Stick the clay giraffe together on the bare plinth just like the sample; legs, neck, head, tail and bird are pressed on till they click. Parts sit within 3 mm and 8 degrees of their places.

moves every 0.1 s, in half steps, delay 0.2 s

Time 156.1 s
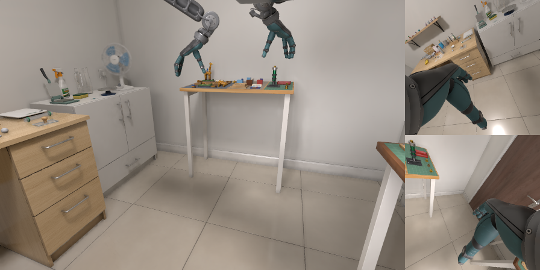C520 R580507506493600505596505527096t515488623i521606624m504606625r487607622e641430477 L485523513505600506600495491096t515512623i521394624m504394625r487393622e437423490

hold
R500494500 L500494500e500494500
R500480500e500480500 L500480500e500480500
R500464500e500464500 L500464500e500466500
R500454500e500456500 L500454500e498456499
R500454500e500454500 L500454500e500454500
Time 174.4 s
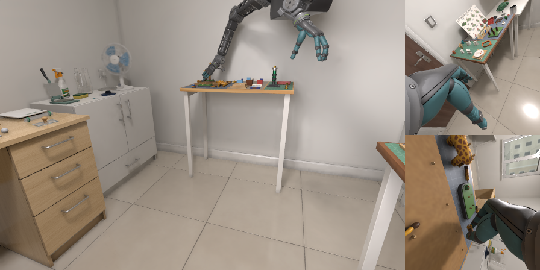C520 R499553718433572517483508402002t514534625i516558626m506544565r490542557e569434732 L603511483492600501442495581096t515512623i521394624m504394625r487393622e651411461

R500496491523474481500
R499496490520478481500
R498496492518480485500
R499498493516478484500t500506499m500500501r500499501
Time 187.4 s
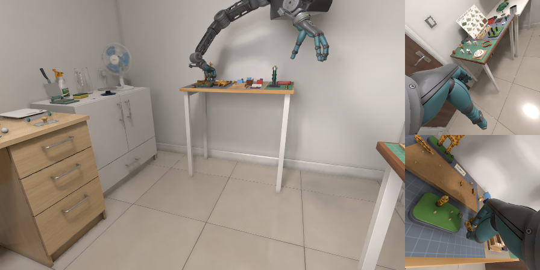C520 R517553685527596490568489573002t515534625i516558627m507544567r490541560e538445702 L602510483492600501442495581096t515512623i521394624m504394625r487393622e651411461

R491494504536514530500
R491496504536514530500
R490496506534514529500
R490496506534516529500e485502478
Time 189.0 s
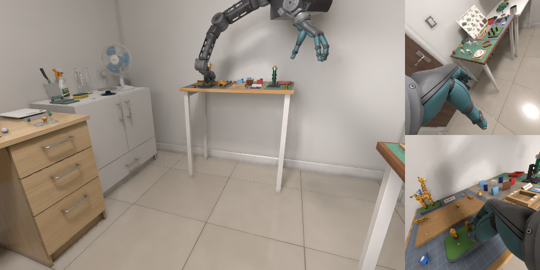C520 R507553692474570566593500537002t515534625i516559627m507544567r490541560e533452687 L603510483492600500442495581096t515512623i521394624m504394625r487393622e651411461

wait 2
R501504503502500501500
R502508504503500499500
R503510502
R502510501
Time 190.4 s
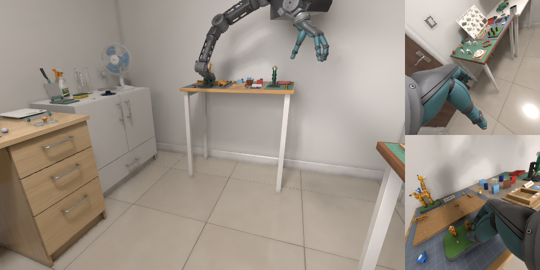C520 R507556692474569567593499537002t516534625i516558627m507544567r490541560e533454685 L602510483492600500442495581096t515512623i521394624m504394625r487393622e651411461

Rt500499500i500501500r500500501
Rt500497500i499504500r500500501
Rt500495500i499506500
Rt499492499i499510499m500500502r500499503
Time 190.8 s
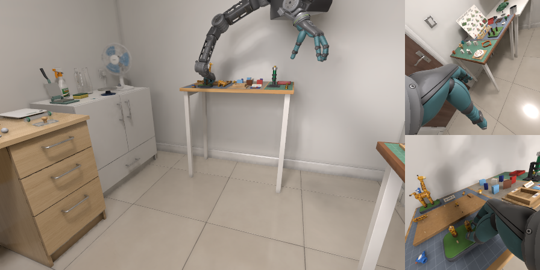C520 R507556692474569567593499537004t516533625i516558626m507544567r490541560e533454685 L602510483492600500442495581096t515512623i521394624m504394625r487393622e651411461

Ri499506499r500499504
Rt500499500r500499504
R499498497t500502500m499500502r500500503
R505486487i500499500
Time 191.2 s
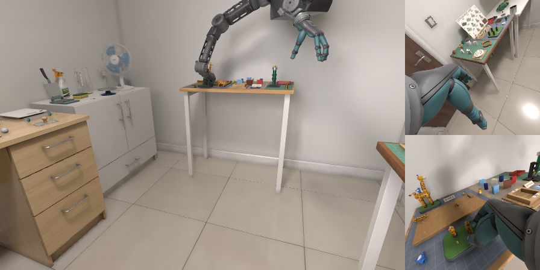C520 R507556692474570567593499537015t515525624i515567626m507544569r490540563e533454685 L602510483492600500442495581096t515512623i521394624m504394625r487393622e651411461

R508472474m500500502
R504468477491506495500m500500502
R497470485478512490500m500500502
R490472497469518485500m500500502
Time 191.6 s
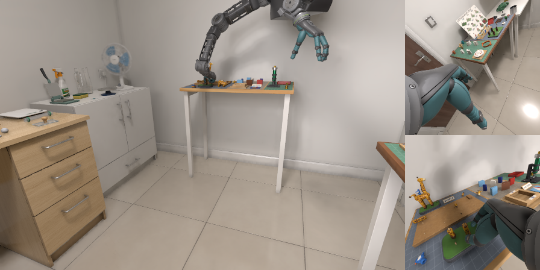C520 R508553690474570567593499537013t515527624i515567625m506544571r490540566e533453686 L603510483492600500442495581096t515512623i521394624m504394625r487393622e651411461

R485478503464520482500m500500502
R483486506460522482500
R483490506459524483500
R484492507460524486500
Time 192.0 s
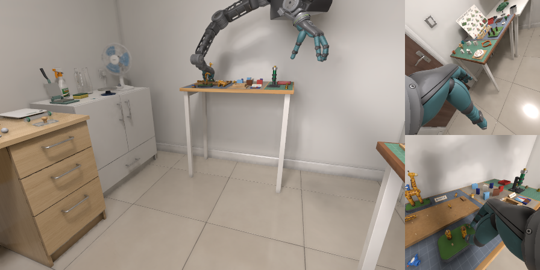C520 R507548687489584553596495527013t515527624i515566625m506544573r490540566e533447693 L602511483492600501442495581096t515512623i521394624m504394625r487393622e651411461

R484494507460524489500
R485496510460526489500
R485498510459528491500
R486500508460530493500
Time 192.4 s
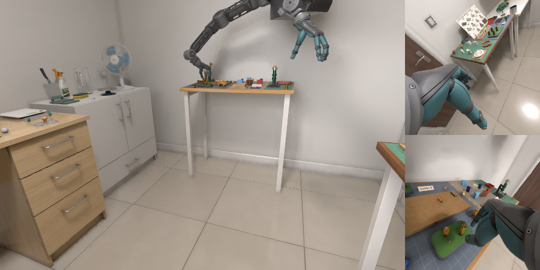C520 R505546688507596526599490511013t515527624i515566625m506544574r490540566e536446698 L602510483492600501442495581096t515512623i521394624m504394625r487393622e651411461

R486502508463530497500
R486502508464532498500
R486502508466534499500
R487502506467534502500
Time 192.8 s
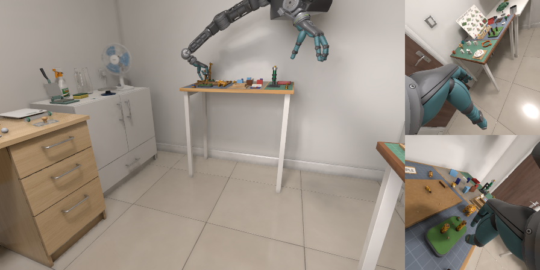C520 R502546688514599494599485493013t515527624i515566625m506544574r490540566e538449700 L602510483492600501442495581096t515512623i521394624m504394625r487393622e651411461

R489504507468536503500
R489504507470538504500
R490504506471540506500
R491504504474540508500
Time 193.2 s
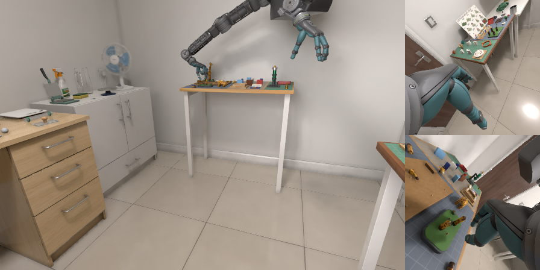C520 R498546689509594466594481472013t515527624i515566625m506544574r490540566e540454698 L602510483492600500442495581096t515512623i521394624m504394625r487393622e651411461

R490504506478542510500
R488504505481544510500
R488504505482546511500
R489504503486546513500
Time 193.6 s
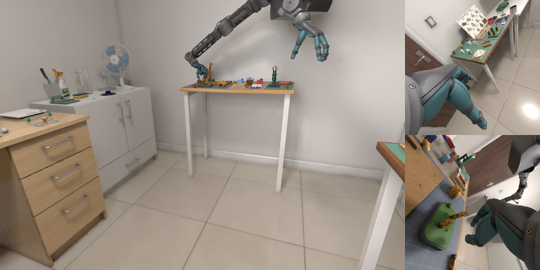C520 R495547689491585448583478448013t515527624i515566625m506544574r490540566e545459701 L602510483492600500442495581096t515512623i521394624m504394625r487393622e651411461

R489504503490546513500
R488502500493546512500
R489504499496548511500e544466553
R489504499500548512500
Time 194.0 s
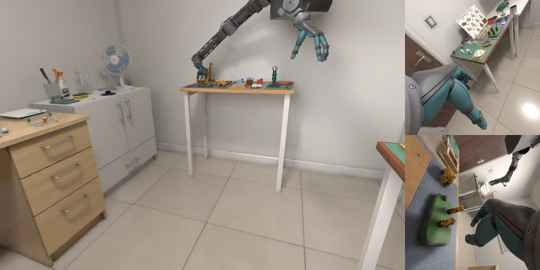C520 R492548689465578447563477426013t515527624i515566625m506544574r490540566e554457713 L603511483492600501442495581096t515512623i521394624m504394625r487393622e651411461

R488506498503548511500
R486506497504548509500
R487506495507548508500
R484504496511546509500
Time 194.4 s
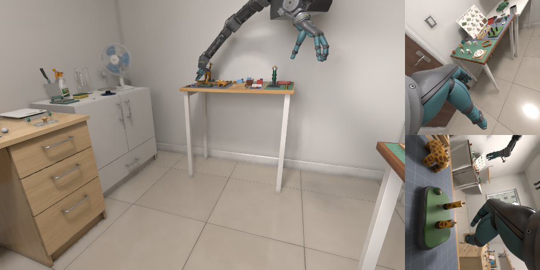C520 R488548689443573463534481408013t515527624i515566625m506544574r490540566e563450723 L602511483492600501442495581096t515512623i521394624m504394625r487393622e651411461

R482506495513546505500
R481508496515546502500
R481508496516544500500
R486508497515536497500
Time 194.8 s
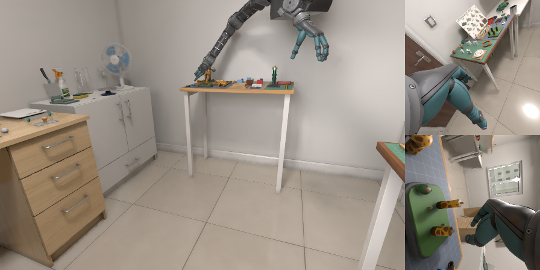C520 R484549689430571491501489401013t515527624i515566625m506544574r490540566e568445728 L603511483492600501442495581096t515512623i521394624m504394625r487393622e651411461

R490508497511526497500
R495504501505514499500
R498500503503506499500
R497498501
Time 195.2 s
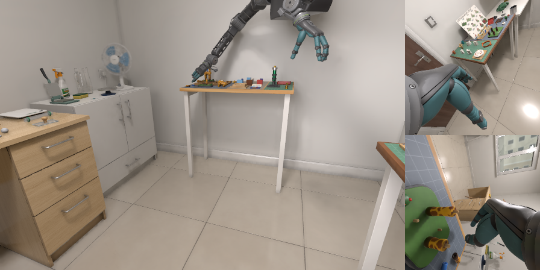C520 R481551689432572517474499403013t515527624i515566625m506544574r490540566e574449729 L602510483492600500442495581096t515512623i521394624m504394625r487393622e651411461

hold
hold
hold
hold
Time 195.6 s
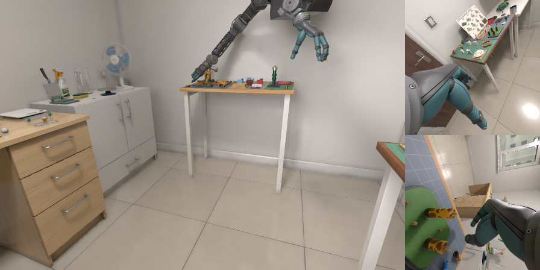C520 R481551689433572520472501404013t515527624i515566625m506544574r490540566e575451729 L603510483492600500442495581096t515512623i521394624m504394625r487393622e651411461

hold
R510488510499506490500
R521478519498514478500
R526474524497516473500
R530476524497518473500
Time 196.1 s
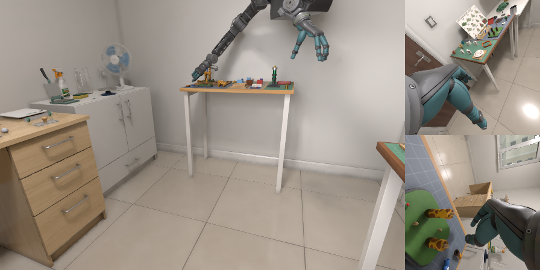C520 R482550691438575522469502405013t515527624i515566625m506544574r490540566e576450730 L603510483492600500442495581096t515512623i521394624m504394625r487393622e651411461

R529474526498520471500e536490514
R538480531501526466500
R536478534502530464500
R536484537503534467500
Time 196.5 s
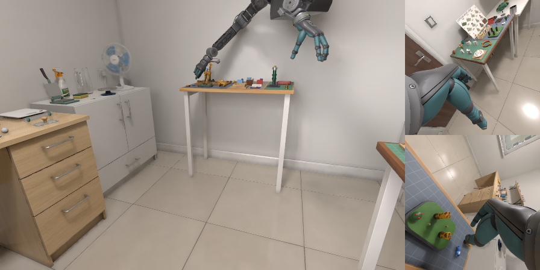C520 R490545697459587528457509410013t515527624i515566625m506544574r490540566e581444733 L603510483492600501442495581096t515512623i521394624m504394625r487393622e651411461

R539488536504534468500
R542494535508536470500
R540496534510538471500
R540500534510538474500
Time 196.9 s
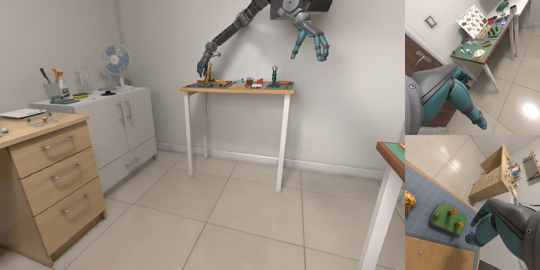C520 R499542705490592538440524424013t515527624i515566625m506544574r490540566e585441735 L603510483492600501442495581096t515512623i521394624m504394625r487393622e651410461

R539502536513540477500
R542502535516540479500
R540502534517540482500
R542506535520542486500
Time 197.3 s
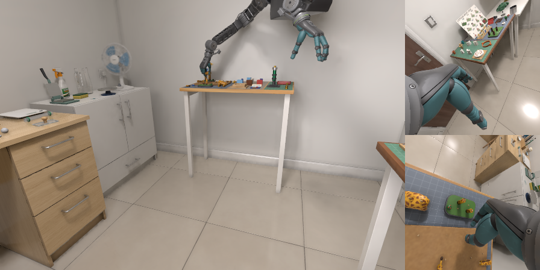C520 R509542713519588544426543447013t515527624i515566625m506544574r490540566e587441736 L603510483492600501442495581096t515512623i521394624m504394625r487393622e651410461

R542506535521542487500
R542506535522540490500
R542506535525540493500
R544508536527540497500e498504499
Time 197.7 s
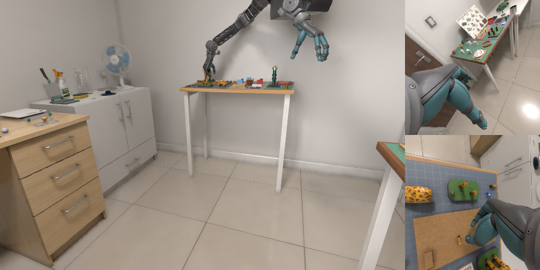C520 R519543721542578547420556479013t515527624i515566625m506544574r490540566e587442735 L603510483492600500442495581096t515512623i521394624m504394625r487393622e651410461

R545510535529538498500e501506498
R544510536530538501500
R545510535530536503500
R545510535531536506500
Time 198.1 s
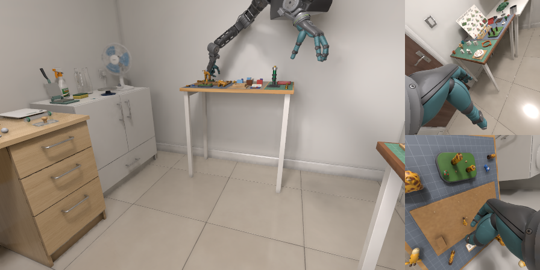C520 R529544729557567547420558515013t515527624i515566625m506544574r490540566e588444735 L602510483492600501442495581096t515512623i521394624m504394625r487393622e651411461

R544510536532534509500
R544512536534532513500
R545514535536530514500
R546514533535528515500
